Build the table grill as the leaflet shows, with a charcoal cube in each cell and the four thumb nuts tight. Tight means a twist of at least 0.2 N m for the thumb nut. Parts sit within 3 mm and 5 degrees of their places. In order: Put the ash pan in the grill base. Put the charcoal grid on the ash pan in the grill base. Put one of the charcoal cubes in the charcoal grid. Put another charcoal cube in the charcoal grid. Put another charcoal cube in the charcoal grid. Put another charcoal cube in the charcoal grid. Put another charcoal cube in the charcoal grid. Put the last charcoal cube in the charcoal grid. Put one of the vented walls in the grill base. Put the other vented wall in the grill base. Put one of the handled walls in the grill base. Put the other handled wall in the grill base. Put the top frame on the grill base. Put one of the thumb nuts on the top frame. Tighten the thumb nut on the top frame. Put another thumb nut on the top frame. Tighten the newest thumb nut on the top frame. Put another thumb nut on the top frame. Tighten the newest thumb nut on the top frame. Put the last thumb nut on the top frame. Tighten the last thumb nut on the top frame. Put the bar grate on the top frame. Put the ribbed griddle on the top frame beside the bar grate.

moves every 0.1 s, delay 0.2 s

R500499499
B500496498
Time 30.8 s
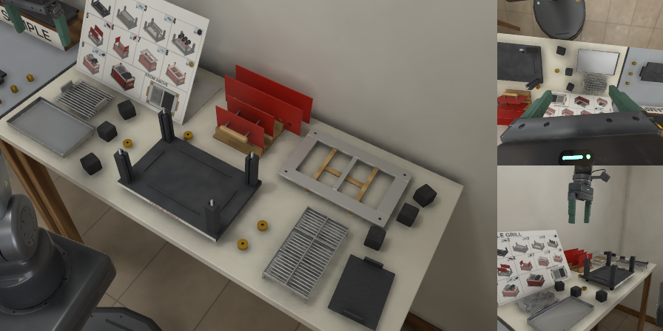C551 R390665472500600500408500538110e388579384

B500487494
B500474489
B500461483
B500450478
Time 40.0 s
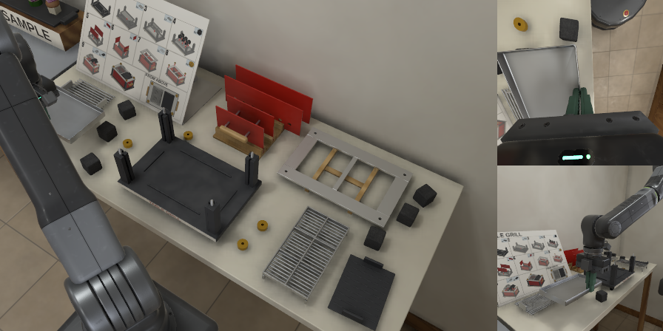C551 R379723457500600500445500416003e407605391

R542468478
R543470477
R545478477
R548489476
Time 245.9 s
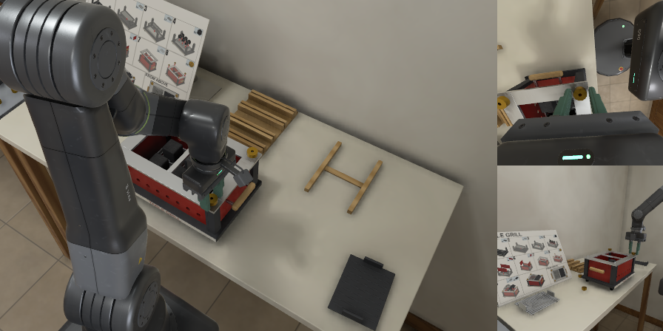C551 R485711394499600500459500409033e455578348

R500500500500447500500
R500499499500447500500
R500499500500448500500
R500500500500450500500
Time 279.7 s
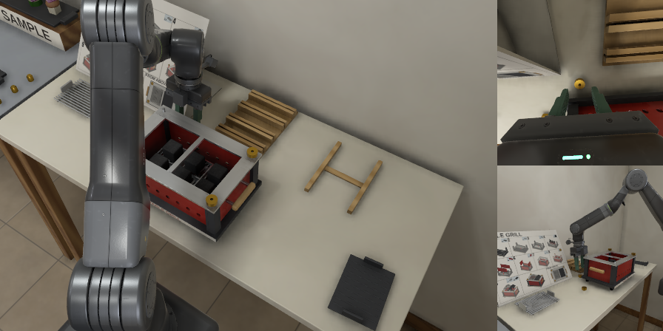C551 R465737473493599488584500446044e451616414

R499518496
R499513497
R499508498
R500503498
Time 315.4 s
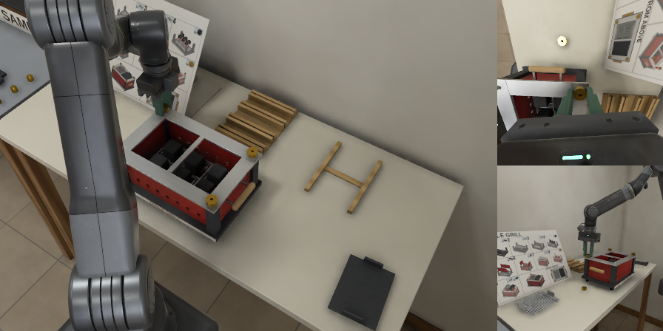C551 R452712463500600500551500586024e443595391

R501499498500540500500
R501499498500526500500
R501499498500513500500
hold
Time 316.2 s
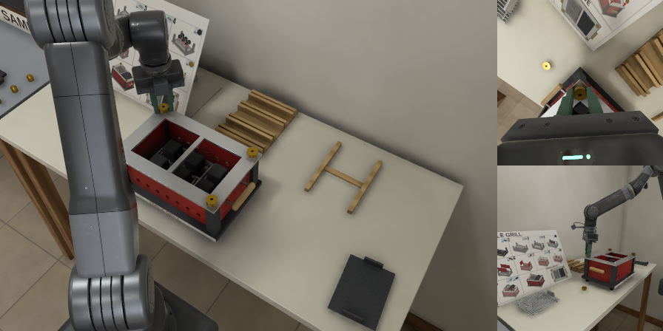C551 R452712463500600500596500529024e443595391

R501499498500479500508
R501499498500465500500
R501499498500453500500
R500499499500447500500
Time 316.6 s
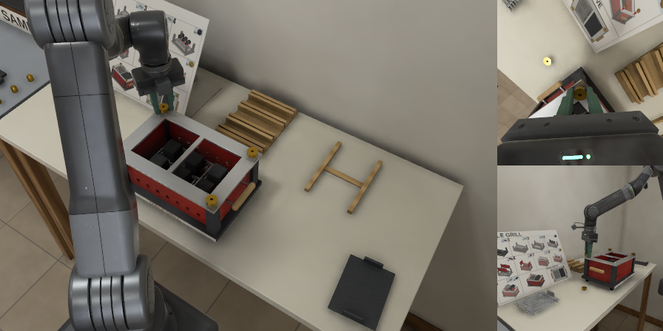C551 R452712463500600500583500555034e444595391

R500499499500447500500
R500499499500447500500
R500499499500447500500
R500499499500447500500
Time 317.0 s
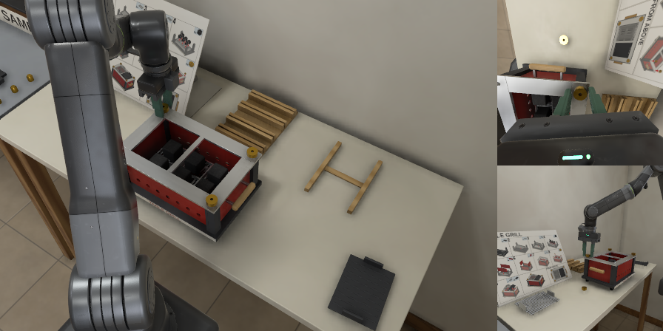C551 R452712463500600500519500598032e444595391

R501499498500447500500
R501499498500447500500
R500499499500447500500
R500499499500447500500
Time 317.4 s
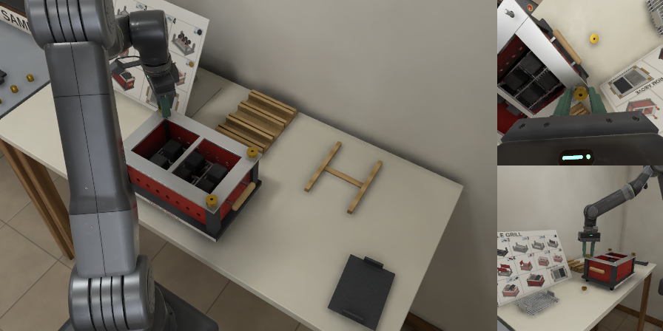C551 R452712463500600500443501582032e443595391

R500499499500447500500
R501499498500447501500
R501499498500447501500
R500499499500448500500
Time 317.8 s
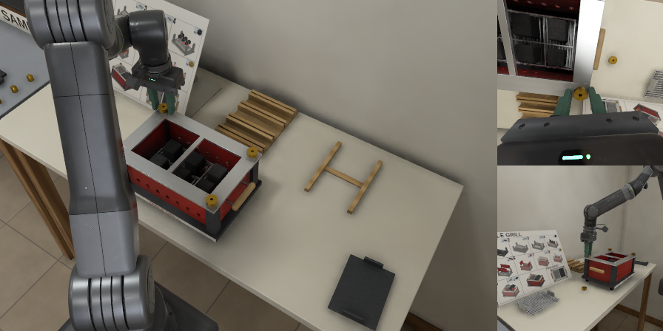C551 R452712463500600500403500526032e443595391

R500499499501448500500
R500499499500447500500
R501499498500447500500
R500500498500447500500
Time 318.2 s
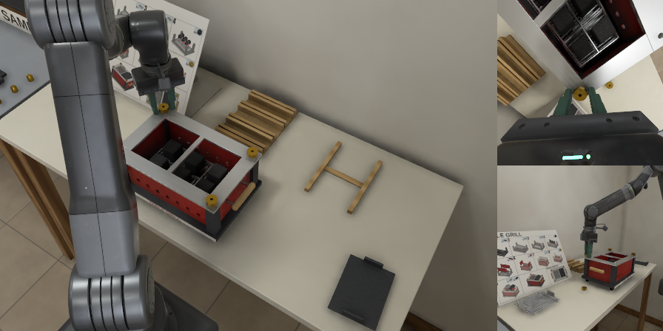C551 R452712463500600500413500450032e443595391

R500499498500447500500
R500499499500447500500
R501499499501447500500
R501499499501447500500
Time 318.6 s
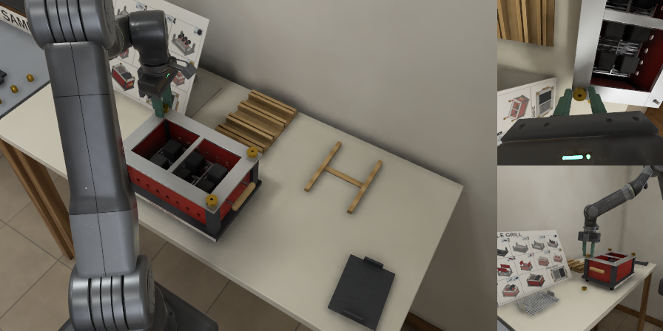C551 R452712463500600500476500403032e443595391

R500499498500447500500
R500499498500447500500
R500499499500447500500
R501499499500447500500
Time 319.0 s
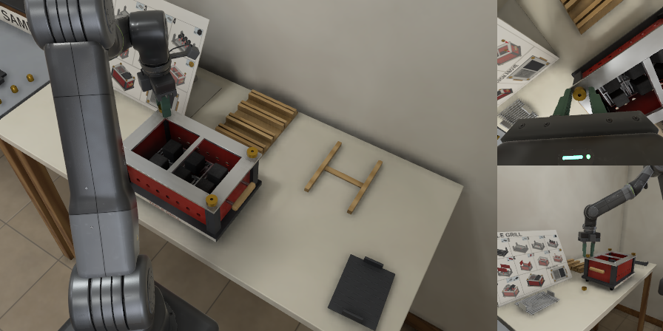C551 R452712463500600500561500421032e443595391

R501499499500449500500
R500499498500461500500
R500499498500474500500
R500499499500486501500
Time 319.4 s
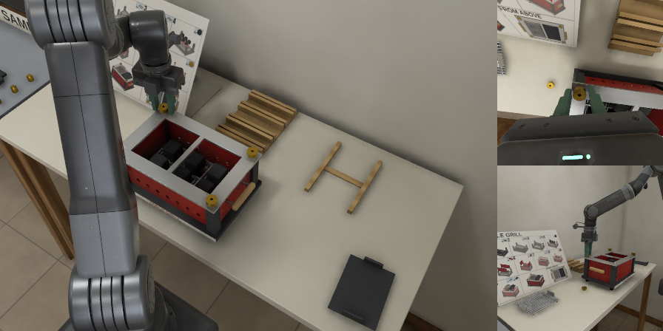C551 R452712463500600500597500475032e443595391

hold
hold
hold
R501499498500509500467
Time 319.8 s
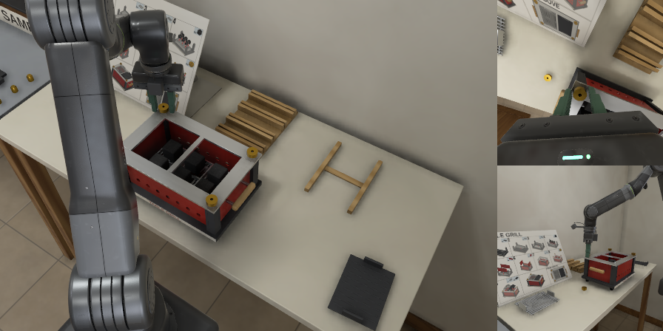C551 R452712463500600500600500492032e444595391

R501499498500520500500
R500499498500535499500
R500499499500544499500
R500499499501537500500
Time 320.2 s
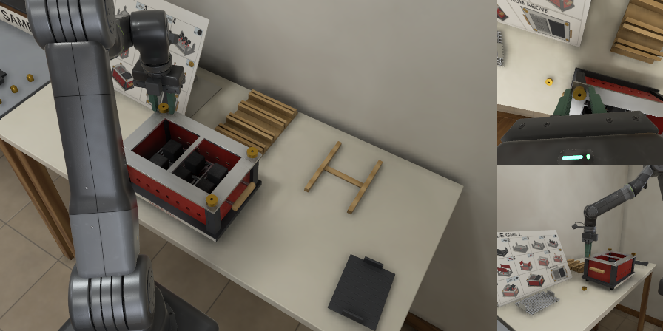C551 R452712463500600499593500463031e443595391

R501499499501525500500
R501499499500519500500
R501499498500518500500
R501499498500517500500
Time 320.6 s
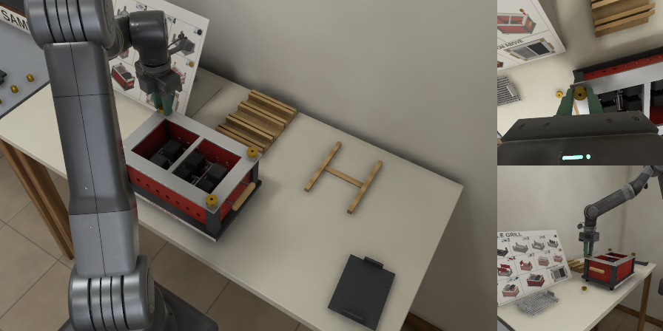C551 R452712463500600500568500427025e443595391

R501499498500519500500
R501499498500532500500
R501499498500543500500
R501499498500537500500
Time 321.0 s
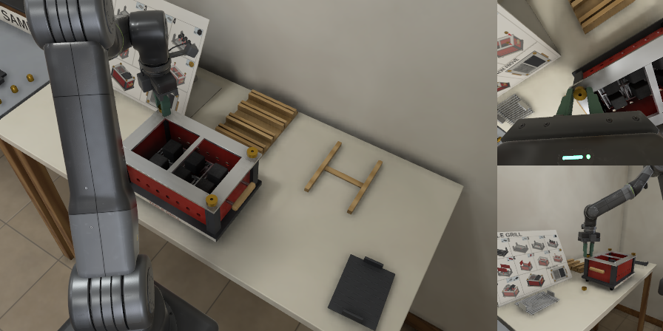C551 R452712463500600500538500408025e443595391

R501499498500525500500
R502499498500519500500
R502499498500518500500
R502499498500518500500
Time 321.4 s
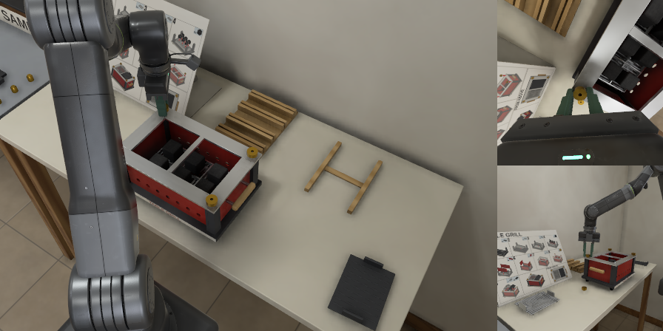C551 R452712463500600500495500400025e443595391

R502499498500520499500
R500499499500498500500
hold
hold
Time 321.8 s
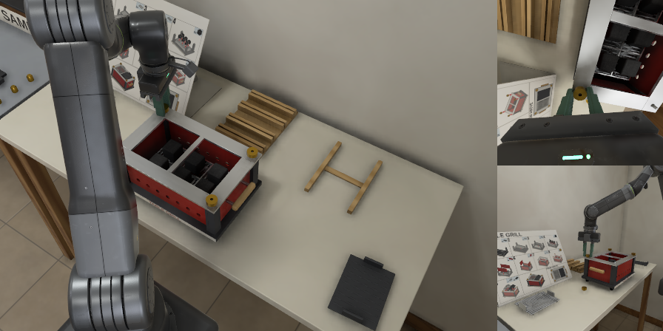C551 R452712463500600500474500404025e443595391

hold
hold
R501499498500508500500
R501499498500519500500
R501499498500534500500
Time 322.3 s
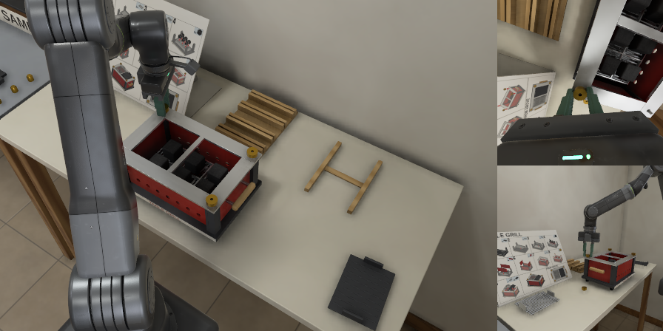C551 R452712463499600500482500402025e443595391

R501499498500546500500
R501499498500551500500
R501499498500552500500
R501499498500552500500
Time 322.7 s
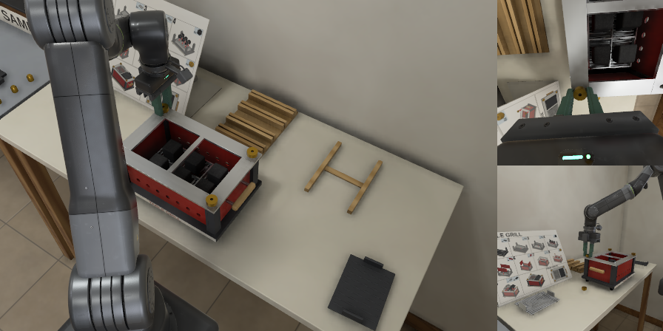C551 R452712463500600500432500426025e443595391

R501499498500552500500
R501499498500552500500
R501499498499553500500
R501499498499553500500
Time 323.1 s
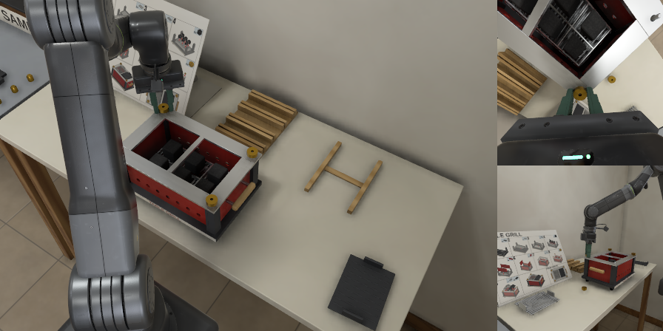C551 R452712463500600501401500486025e443595391

R500499498500552500500
R501499499500552500500
R501499499500489500500
hold
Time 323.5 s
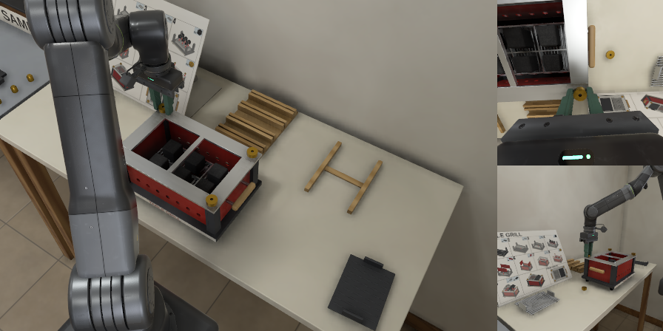C551 R452712463500600500420500559025e443595391

hold
hold
hold
R500499498500508500500
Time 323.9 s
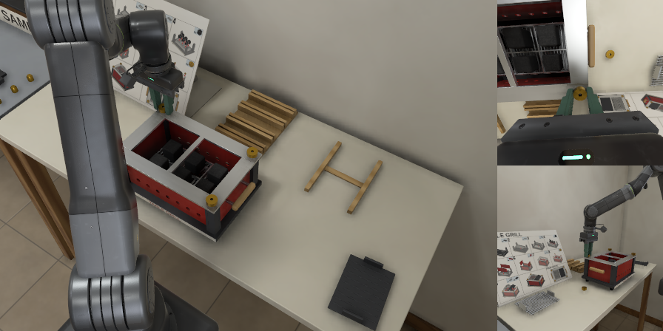C551 R452712463500600500415500552024e443595391

R500499498500520500500
R500499499500535500500
R501499499500547500500
R501499499500553500500
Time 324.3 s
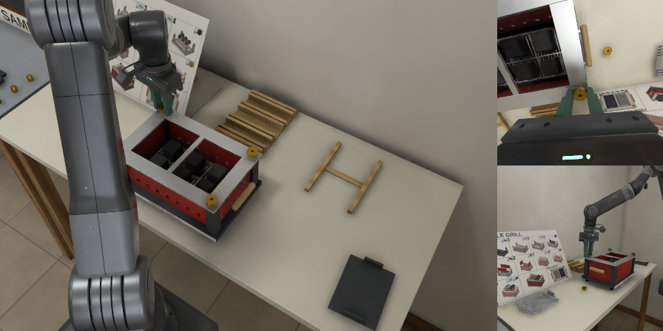C551 R452712463500600500432500574026e443595391

R500499498500554499500
R500499498500553499500
R500499498500553499500
R501500498500554500500
